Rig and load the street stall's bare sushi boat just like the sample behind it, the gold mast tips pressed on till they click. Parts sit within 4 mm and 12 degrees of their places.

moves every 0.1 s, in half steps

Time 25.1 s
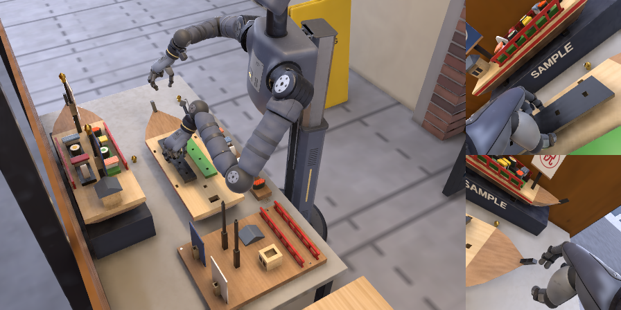C542 R424755643500600500404500472042t515519624i524576625m507575626r490540566l479539560e484726720 L443780557500600500587500549029t515484624i515425625m507455563r490458556l478458551e504753501

L500506500
L502510501499500502500
L500510500
L500510500
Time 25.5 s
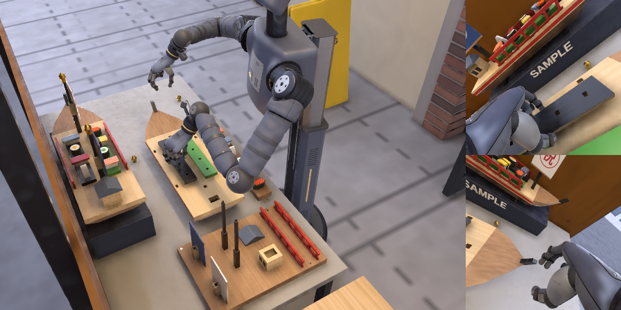C542 R424755643500600500404500472042t515519624i524576625m507575626r490540566l479539560e484726720 L443782557499600499587501549029t515484624i515425625m507455563r490458556l478458551e505754501

L500512500
L501512498
L501510498e501498496
L502506501
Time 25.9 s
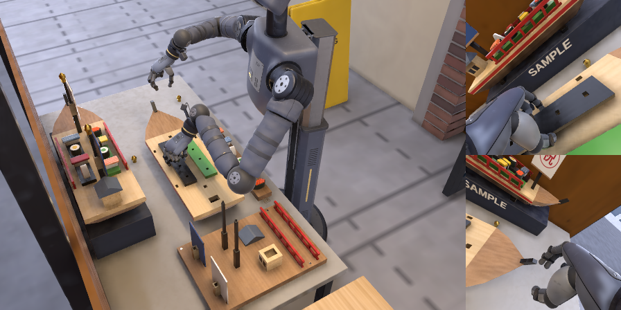C542 R424755643500600500404500472042t515519624i524576625m507575626r490540566l479539560e484726720 L443784557499600499587501549029t515484624i515425625m507455563r490458556l478458551e505754501

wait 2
Lt500486498i501514497
Lt500501500i500501500
Lt500502500i500499500
Lt500503500i500498500
Lt500503500i500497500
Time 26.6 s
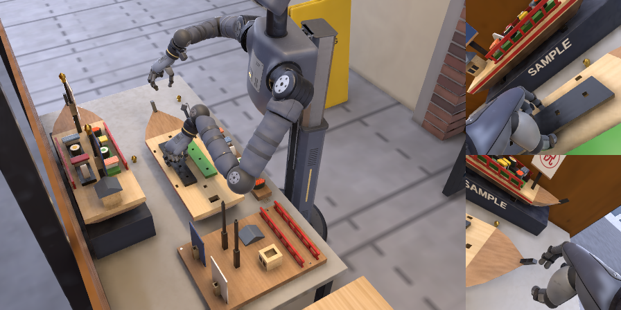C542 R424755643500600500404500472042t515519624i524576625m507575626r490540566l479539560e484726720 L444784557499600500587501549033t515486624i515423626m507455563r490458556l478458551e505754501

Lt500505500i500494500m500501503r500501502l500501501
Lm500501506r500503503l501503503
Li500497500r500501506l501502505
Lm500500506r500501504l500501503
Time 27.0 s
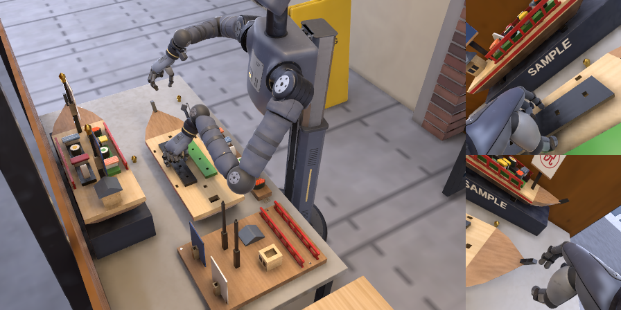C542 R424755643500600500404500472042t515519624i524576625m507575626r490540566l479539560e484726720 L444784557499600500587501549039t515490624i515417626m507456569r490460560l479461555e505754501

Lm500500505r500500503l500500502
L500488500m500500505r500500502l500500502
L500466500r500500502
L494452511t500498500r500500502
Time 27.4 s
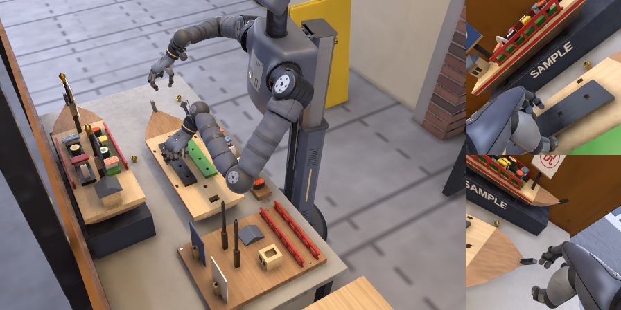C542 R424755643500600500404500472042t515519624i524576625m507575626r490540566l479539560e484726720 L444781557499600500587501549039t515491624i515418626m507456574r490460563l478461557e504753501

L484452533r500500502l500500502
L479462547501502498500t500492500i500508500r500500503l501500503
L479476547t500489500i500511500
L485490532t500489500i500512500e474492528
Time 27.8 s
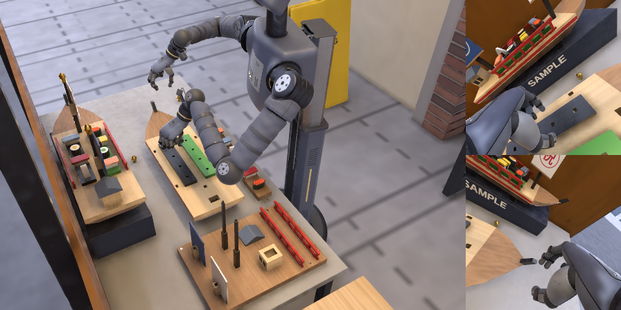C542 R424755644500600500404500472042t515519624i524576625m507575626r490540566l479539560e484726720 L439773567500600500588500548027t515483625i515426626m507456574r490460566l479461560e496752509

L495498514t500491500i500506500
Lt500499499i500505499
L501500498t500490498i501513497m500500498r500500498l500500498
Lt500499499i500503499m499500500r500500499l500500499
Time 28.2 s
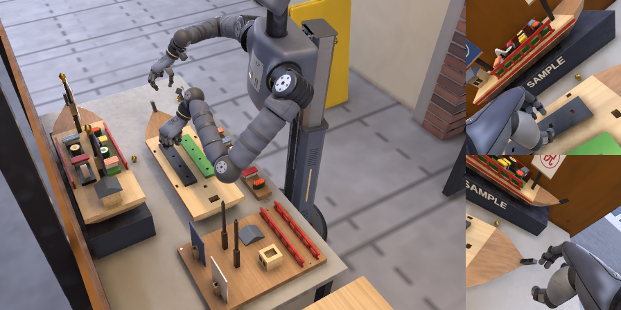C542 R424755643500600500404500472042t515519624i524576625m507575626r490540566l479539560e484726720 L439773567500600500588500548017t515477624i515433625m507456574r490460566l479461560e494751511

Lt500490498i501509498m500500498r500500498l500500498 B497500500
Lt499503501i499493501m500500501r500500501l500500501 B488500500
B474500500
Lt500505502i499493502 B461500499
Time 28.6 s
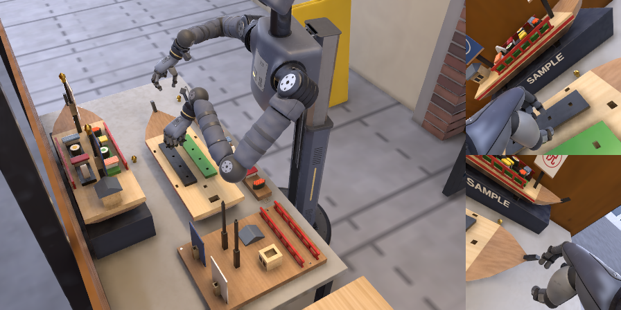C542 R430755644501600500404501472042t515519624i524576625m507575626r490540566l479539560e489726721 L445773569500600500587499549016t515475624i515432625m507456574r490460566l479461559e500751512

B451500498
B444500498
B440500498
B439500499
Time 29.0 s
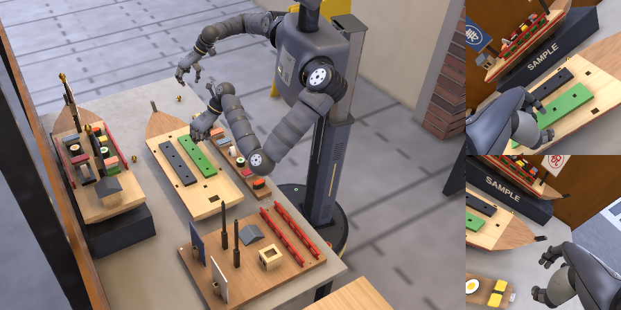C542 R455755652500600500404500472042t515519624i524576625m507575626r490540566l479539560e512726728 L470773576500600500587500549018t515476625i515431626m507456574r490460566l479461560e522751518

B441500499
B446500500
B454500500
B464500500
